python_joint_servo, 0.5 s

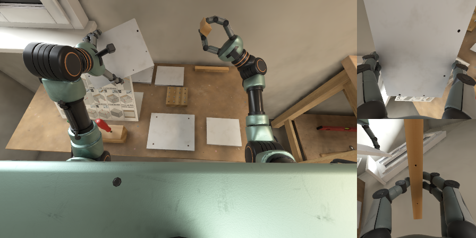R joints 20 6 85 121 -64 -58, 599 -88 428, 33 81 48, 29 -58 76, 17, tips 0 -18 145, 12 16 146, -12 16 146. L joints 14 7 140 7 -105 27, 519 245 367, 75 -2 -66, -62 -36 -70, 126, tips 0 82 142, 12 -80 143, -12 -80 143. Torso joints 765. Base. Camera 115 1 744, 42 0 -91, 1 -100 0
right.servo_j([0.344, 0.105, 1.486, 2.117, -1.117, -1.006])
right.gripper.move(0.017)
right.move_thumb(0.000, -0.018, 0.145)
right.move_index(0.012, 0.016, 0.146)
right.move_middle(-0.012, 0.016, 0.146)
left.servo_j([0.242, 0.126, 2.451, 0.128, -1.832, 0.479])
left.gripper.move(0.126)
left.move_thumb(0.000, 0.082, 0.142)
left.move_index(0.012, -0.080, 0.143)
left.move_middle(-0.012, -0.080, 0.143)
torso.move(0.765)
base.move(0.000, 0.000, 0.000)

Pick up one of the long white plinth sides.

right.servo_j([0.234, 0.245, 1.658, 1.813, -1.025, -0.664])
right.gripper.move(0.002)
right.move_thumb(0.000, 0.015, 0.127)
right.move_index(0.012, -0.012, 0.131)
right.move_middle(-0.012, -0.013, 0.131)
left.servo_j([0.243, 0.125, 2.453, 0.128, -1.833, 0.480])
left.move_thumb(0.000, 0.038, 0.151)
left.move_index(0.012, -0.044, 0.152)
left.move_middle(-0.012, -0.045, 0.152)
